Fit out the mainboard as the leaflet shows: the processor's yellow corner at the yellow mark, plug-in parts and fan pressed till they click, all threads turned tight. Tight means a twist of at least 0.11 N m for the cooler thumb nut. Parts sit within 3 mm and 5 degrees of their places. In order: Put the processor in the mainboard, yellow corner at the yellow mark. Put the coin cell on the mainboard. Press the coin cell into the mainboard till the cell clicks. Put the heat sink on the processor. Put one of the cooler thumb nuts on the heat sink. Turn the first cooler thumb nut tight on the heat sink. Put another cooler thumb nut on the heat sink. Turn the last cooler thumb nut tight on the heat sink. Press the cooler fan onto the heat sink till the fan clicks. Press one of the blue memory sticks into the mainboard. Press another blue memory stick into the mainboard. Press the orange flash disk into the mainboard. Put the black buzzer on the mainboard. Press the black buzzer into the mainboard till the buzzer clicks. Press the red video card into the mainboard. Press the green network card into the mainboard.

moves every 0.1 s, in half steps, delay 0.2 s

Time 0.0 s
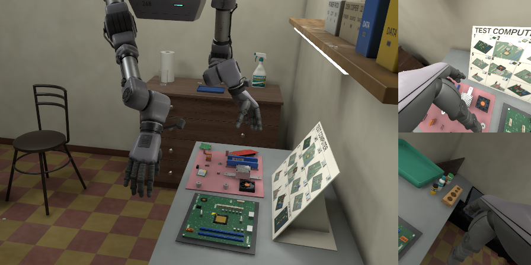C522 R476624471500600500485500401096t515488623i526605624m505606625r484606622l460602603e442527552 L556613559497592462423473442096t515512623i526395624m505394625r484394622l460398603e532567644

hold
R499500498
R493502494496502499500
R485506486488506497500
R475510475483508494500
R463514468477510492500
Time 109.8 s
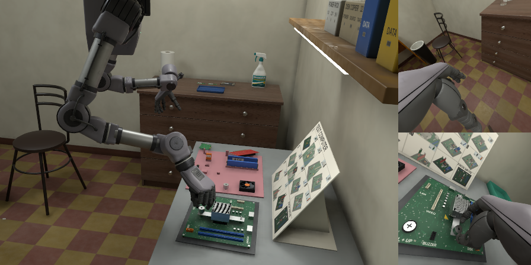C522 R514659496499600499596501471014t514526625i522566626m505543574r489540566l473537559e413587501 L476640684538592507576473441096t515512623i526395624m505394625r484394622l460398603e400594639

R504498501502398499500
R504500501502400499500
R504500501504402501500
R504498501503400503500
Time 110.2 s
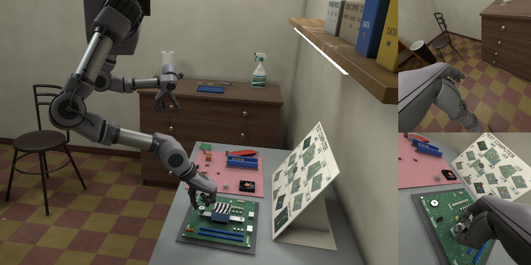C522 R514659496500600498590501544014t514526625i522566626m505543574r489540566l473537559e420576480 L476640684538592507576473441096t515512623i526395624m505394625r484394622l460398603e400594639

R503496503502392500500
R501498504502386500500
R501504504504382501500
R501508504503380503500
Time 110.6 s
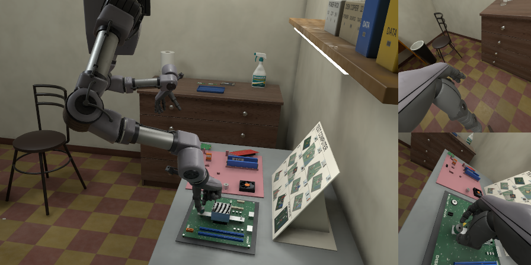C522 R515659496501600498536501593014t514526625i522566626m505543574r489540566l473537559e436574473 L476640684538592507576473441096t515512623i526395624m505394625r484394622l460398603e400594639

R501508504501382502500
R501508504500394502500
R499510504499412504500
R500508502499440504500
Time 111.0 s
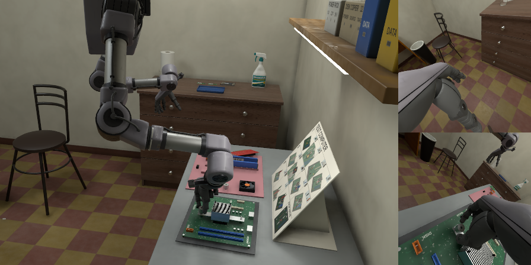C522 R515661497502600500457501590014t514526625i522566626m505543574r489540566l473537559e453587486 L476640684538592507576473441096t515512623i526395624m505394625r484394622l460398603e400594639

R500504500499470504500
hold
hold
hold
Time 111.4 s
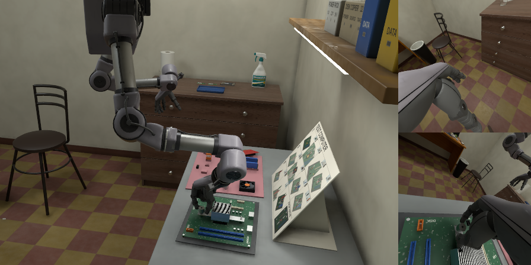C522 R515662497500600500433500575014t514526625i522566626m505543574r489540566l473537559e459590494 L476640684538592507576473441096t515512623i526395624m505394625r484394622l460398603e400594639

Rt501504500i500496500
R500500500500502500500t500506500i499494500
hold
R500500500500502500500t500505500i500499500
R500500500500504500500t500503500
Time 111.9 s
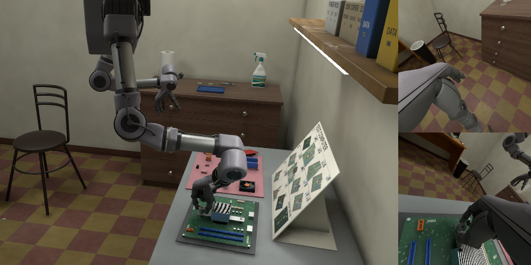C522 R515662497500600500434500575008t515531625i522564626m505543574r489540566l473537559e459590494 L476640684538592507576473441096t515512623i526395624m505394625r484394622l460398603e400594639

R500500498500506500500t501505498i499492497r500500499
R500500500500520500500t501510497i499486496m500500497r500500497l500500498
R500500500500538500500t502513495i499482494
R501500496500562500500t502514496i499484495m500500497r500500497l500500497
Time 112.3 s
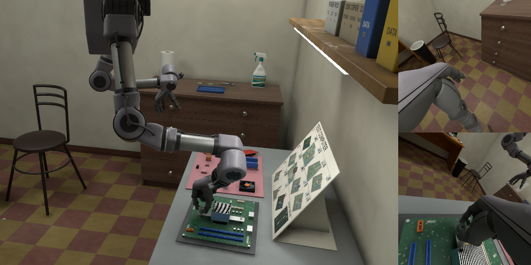C522 R515662497500600500437500578006t515533624i522563626m505543574r489540566l473537559e458590493 L476640684538592507576473441096t515512623i526395624m505394625r484394622l460398603e400594639

R503500497500580500500m500500497r500500497
R503498497500588498500m500500497l500500498
R503500497500592498500t504513496m500500497r500500497l500500498
R503500497500590498500
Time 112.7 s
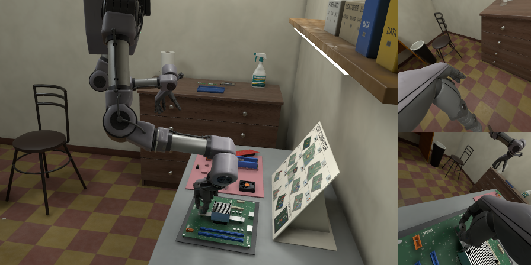C522 R515662497499600500479500598004t513533624i522561626m505543570r489540561l473537556e448583482 L476640684538592507576473441096t515512623i526395624m505394625r484394622l460398603e400594639

R501500496500592498500m500500497r500501497l500501498
R501500496500590498500
R501500496500592498500m500500497r500501498l500501498
R501500496498590500500
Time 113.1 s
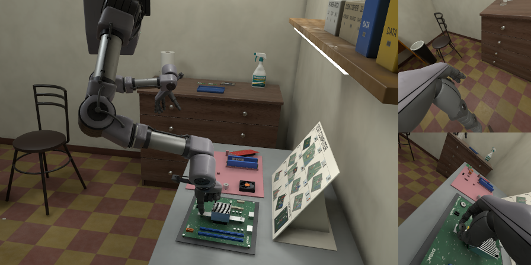C522 R515662497499600500542500591004t514533624i522561626m505543566r488541558l473538554e434576475 L476640684538592507576473441096t515512623i526395624m505394625r484394622l460398603e400594639

R499500496498592500500m500501498r500501499l500501498
R501500496499590498500
R501500496499590498500
R499500498499590498500
